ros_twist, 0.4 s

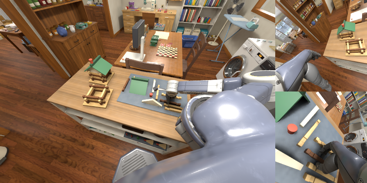R 331 -434 36, -28 2 -96, 66 -72 -20, 23, tips 15 28 124, 24 65 126, 6 66 125, -10 40 66, -21 39 60. L 465 305 427, 0 0 -100, -100 0 0, 96, tips 15 12 123, 21 -106 124, 4 -106 125, -13 -107 122, -28 -104 102. Base. Head -28 51. Camera 100 -36 645, 55 -30 -78, -47 -88 0

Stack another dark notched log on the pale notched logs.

right_twist: {linear: {x: -0.001, y: -0.002, z: -0.007}, angular: {x: 0.00, y: 0.00, z: 0.00}}
right_gripper: {position: 0.023}
right_thumb: {thumb_x: 0.000, thumb_y: 0.000, thumb_z: 0.000}
right_index: {index_x: 0.000, index_y: 0.000, index_z: 0.000}
right_middle: {middle_x: 0.000, middle_y: 0.000, middle_z: 0.000}
right_ring: {ring_x: 0.000, ring_y: 0.000, ring_z: 0.000}
right_little: {little_x: 0.000, little_y: 0.000, little_z: 0.000}
left_twist: {linear: {x: 0.000, y: 0.000, z: 0.000}, angular: {x: 0.00, y: 0.00, z: 0.00}}
left_gripper: {position: 0.096}
left_thumb: {thumb_x: 0.000, thumb_y: 0.000, thumb_z: 0.000}
left_index: {index_x: 0.000, index_y: 0.000, index_z: 0.000}
left_middle: {middle_x: 0.000, middle_y: 0.000, middle_z: 0.000}
left_ring: {ring_x: 0.000, ring_y: 0.000, ring_z: 0.000}
left_little: {little_x: 0.000, little_y: 0.000, little_z: 0.000}
cmd_vel: {linear: {x: 0.000, y: 0.000}, angular: {z: 0.000}}
head: {pan: 0.00, tilt: 0.00}
